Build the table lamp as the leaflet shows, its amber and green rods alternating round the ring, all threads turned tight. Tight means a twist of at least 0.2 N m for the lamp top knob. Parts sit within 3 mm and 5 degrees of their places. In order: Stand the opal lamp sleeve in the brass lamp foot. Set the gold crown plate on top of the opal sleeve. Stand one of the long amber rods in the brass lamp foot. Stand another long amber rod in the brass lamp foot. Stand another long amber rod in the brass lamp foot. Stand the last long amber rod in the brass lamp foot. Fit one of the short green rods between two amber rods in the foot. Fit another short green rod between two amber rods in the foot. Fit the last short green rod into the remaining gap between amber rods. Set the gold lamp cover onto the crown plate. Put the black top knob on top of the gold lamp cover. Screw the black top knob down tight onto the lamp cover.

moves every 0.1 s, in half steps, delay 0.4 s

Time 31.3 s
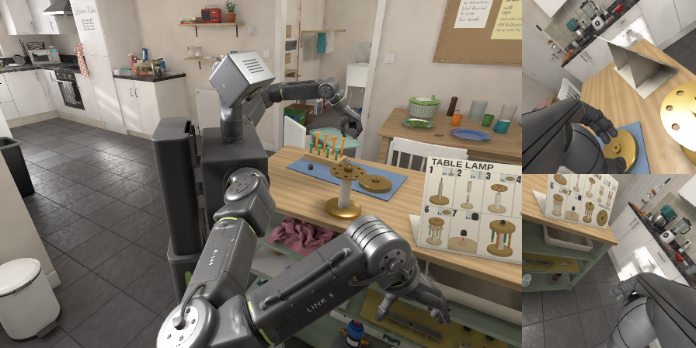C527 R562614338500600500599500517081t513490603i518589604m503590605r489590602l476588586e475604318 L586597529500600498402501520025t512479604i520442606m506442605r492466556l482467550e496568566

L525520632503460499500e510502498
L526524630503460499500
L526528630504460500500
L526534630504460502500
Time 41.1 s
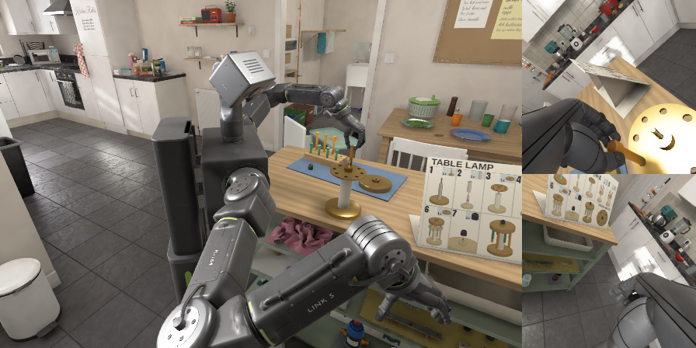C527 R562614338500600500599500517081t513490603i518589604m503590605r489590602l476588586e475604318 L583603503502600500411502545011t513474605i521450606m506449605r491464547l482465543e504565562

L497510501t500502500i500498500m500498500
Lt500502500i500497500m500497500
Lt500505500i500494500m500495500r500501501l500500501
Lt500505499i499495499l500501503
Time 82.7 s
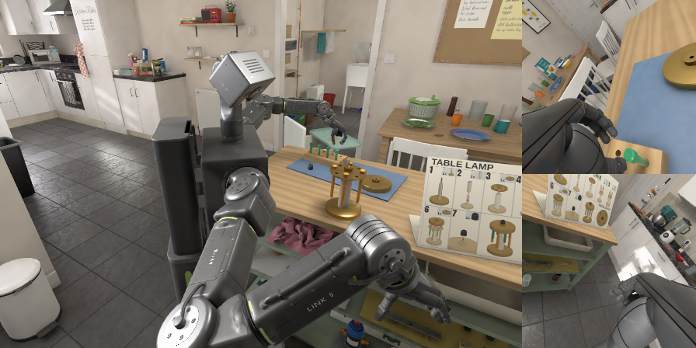C527 R562614338500600500599500517081t513490603i518589604m503590605r489590602l476588586e475604318 L592631590500600500401500486025t512479605i520442605m505442605r492466556l482467550e498580569

hold
hold
L499498497
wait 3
L498506499
L498514499
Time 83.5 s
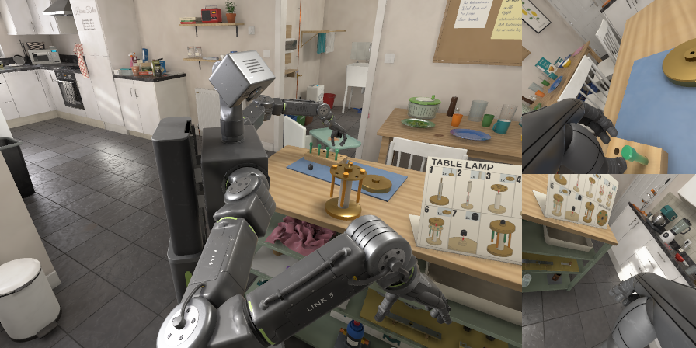C527 R562614338500600500599500517081t513490603i518589604m503590605r489590602l476588586e475604318 L592632590500600500401500486025t512479605i520442605m505442605r492466556l482467550e498580569

L498528499
L501538498t500496500i500501500m500502500
L501536498t500494500i500504500m500504500
L500528500m500504500
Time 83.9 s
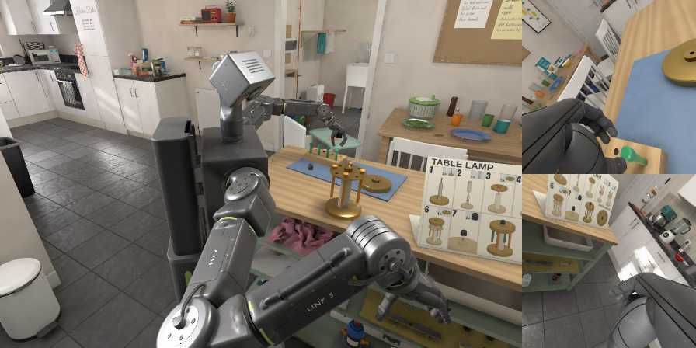C527 R562614338500600500599500517081t513490603i518589604m503590605r489590602l476588586e475604318 L592632590500600500401500486025t512479605i520442605m505442605r492466556l482467550e498580569

L498516499t500495500i500504500m500504500
Lt500495500i500504500m500505500
Lt500495500i500504500
Lt500498499i500499500m500501500
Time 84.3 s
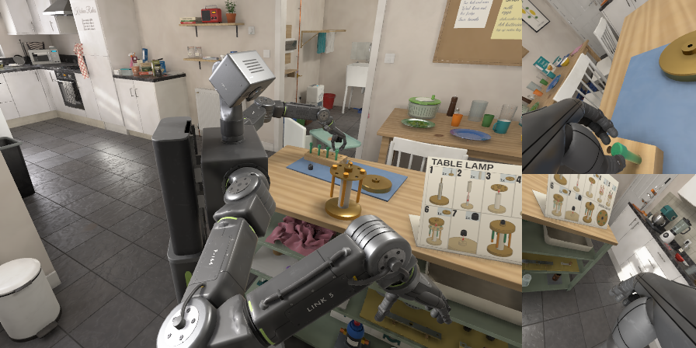C527 R562614338500600500599500517081t513490603i518589604m503590605r489590602l476588586e475604318 L593638590500600500401500486019t512476605i520444605m505444605r492466556l482467550e499582569

Lt501494498i500501500m500501499r500500499
Lt501489496i499503499m500503498r500500497l500500498
L498490499t501490497
L498476499i499505498m500505498
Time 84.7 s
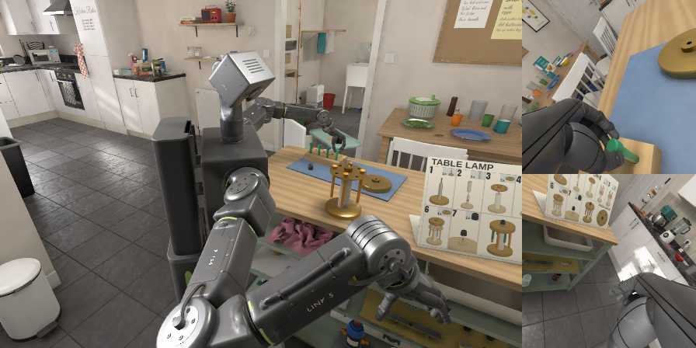C527 R562614338500600500599500517081t513490603i518589604m503590605r489590602l476588586e475604318 L593639590500600500401500486013t512473605i520447605m505448606r492466556l482467550e499583569

L498452499r500500498l500500498
L497430496r500500498e496472498
L494414484500504500500r500500498l501500498
L490406466500508500500i499504499r500500498l501499498
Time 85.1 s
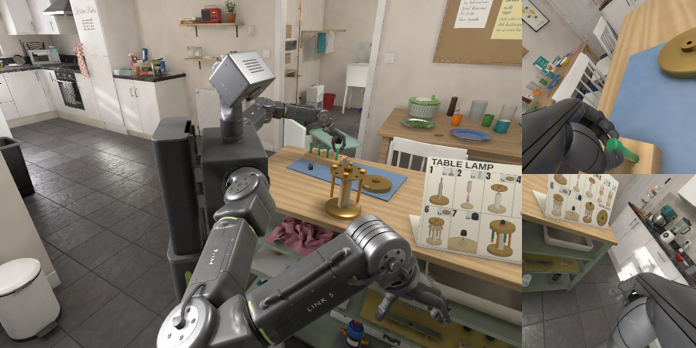C527 R562614338500600500599500517081t513490603i518589604m503590605r489590602l476588586e475604318 L593639590500600500401500486012t512471604i520447605m505447605r492466553l482467548e499583569

L485404439500518500500
L479406414500530500500r499500498l500500498
L475414395500538500500
L472422384499544502500e479480501
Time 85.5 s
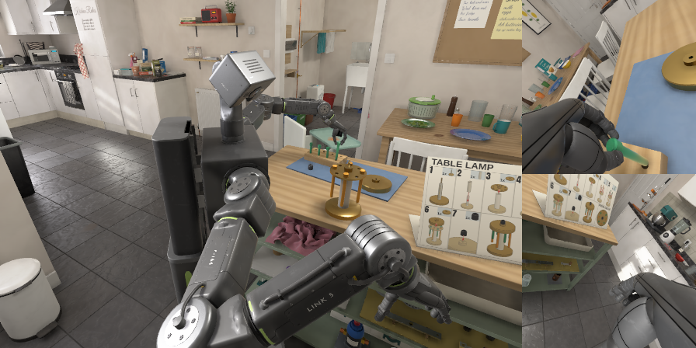C527 R562614338500600500599500517081t513490603i518589604m503590605r489590602l476588586e475604318 L592626587500600500401500488012t512472604i520447605m506448605r492466551l483466546e497578569

L471430377499546502500r500499499l500499499e485478499
L471434372497546501500e490478497
L470440370497546501500
L468444369497546501500
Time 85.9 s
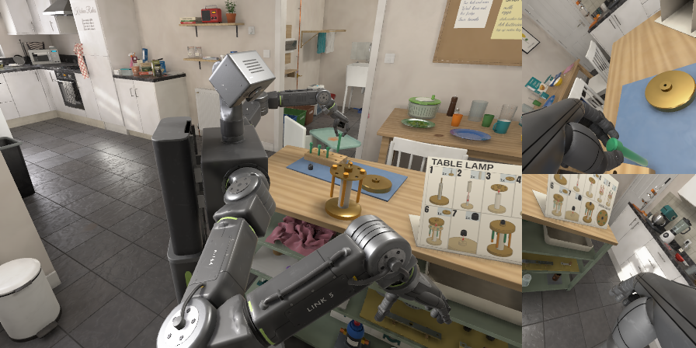C527 R562614338500600500599500517081t513490603i518589604m503590605r489590602l476588586e475604318 L589613574501600501400500504012t513471604i520447605m506448605r492466549l482466544e493575569

L469448367499546502500r500499499
L470454365499546502500
L469458363499546502500e520470485
L469464363497546501500e524468483
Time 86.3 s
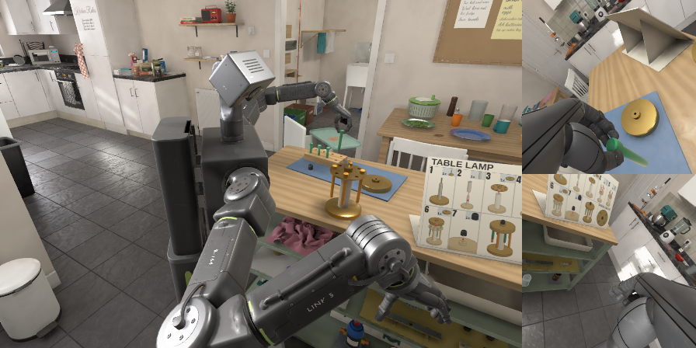C527 R562614338500600500599500517081t513490603i518589604m503590605r489590602l476588586e475604318 L584600550500600500405500533012t513471604i520447605m506448605r492465548l482465543e491571569

L468472364497544501500
L468482369497540501500
L472496384497530501500
L476512406497520501500
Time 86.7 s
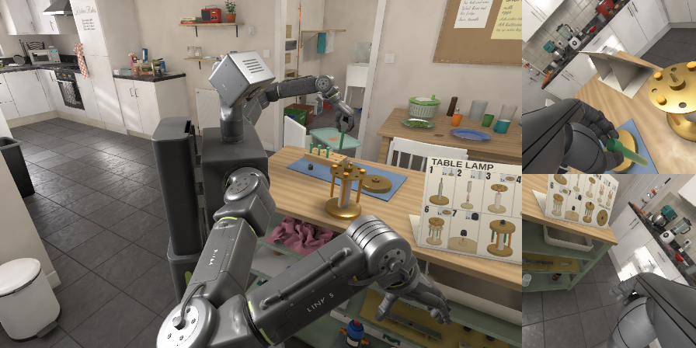C527 R562614338499600500599500517081t513490603i518589604m503590605r489590602l476588586e475604318 L579593527500600501417500556012t513471604i520447605m506448605r492465547l482465543e494567567

L484522437
L490528466498506499500
L494520486
hold
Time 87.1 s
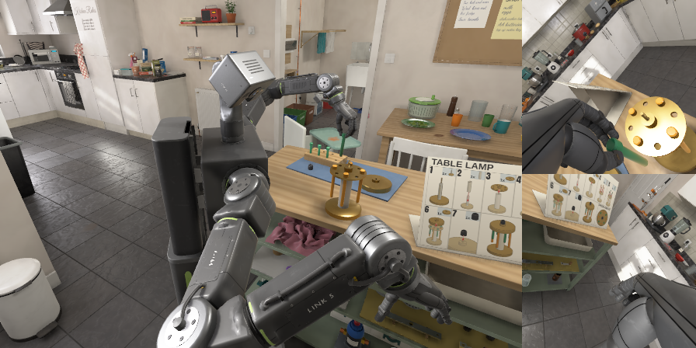C527 R562614337500600500599500517081t513490603i518589604m503590605r489590602l476588586e475604318 L575592508500600500429500571012t513471604i520447605m506448605r492465547l482465543e499563564

hold
hold
hold
hold
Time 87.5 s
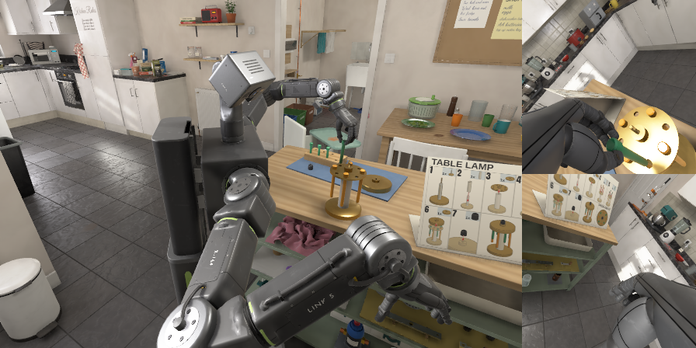C527 R562614338500600500599500517081t513490603i518589604m503590605r489590602l476588586e475604318 L574595503500600500431500572012t513471604i520447605m506448605r492465547l482465543e500564564

hold
L496500503
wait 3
L496502503498500499500t500492498i500504499r500499499
L494504504497500496500
L493510505495500496500e485506508
L493516505
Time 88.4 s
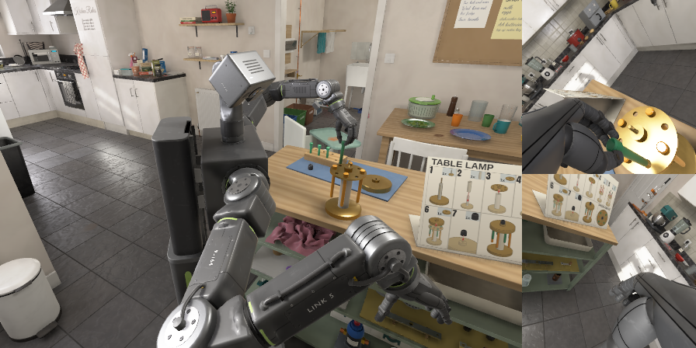C527 R562614338500600500599500517081t513490603i518589604m503590605r489590602l476588586e475604318 L574596503500600500431500572012t513471604i520447605m506448605r492465547l482465543e499564564

L496520505
L497520501
L497514501
hold
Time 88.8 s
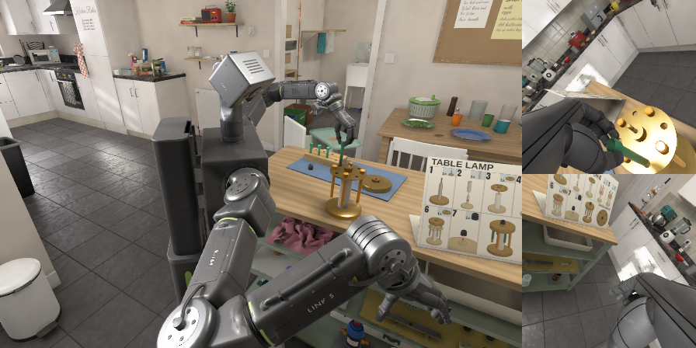C527 R562614338500600500599500517081t513490603i518589604m503590605r489590602l476588586e475604318 L573597504502600498431503572012t512472605i520447605m506448605r492464547l482465543e498565565

hold
hold
hold
L499508502
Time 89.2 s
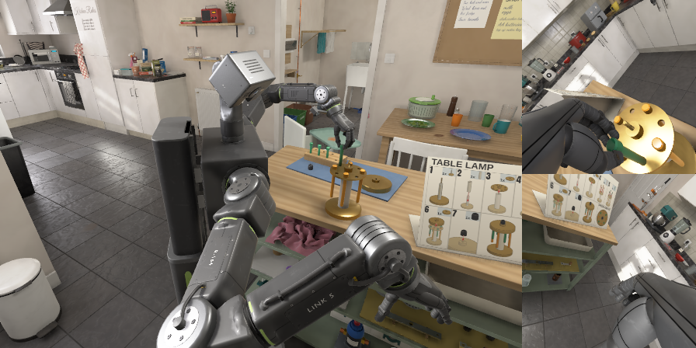C527 R562614338500600500599500517081t513490603i518589604m503590605r489590602l476588586e475604318 L573600504502600498431503572012t512472605i520447605m506448605r492464547l482465543e497566566

L499518502
L497540501
L497556501
L497570501
L497572501t500494498i499503499m500503499
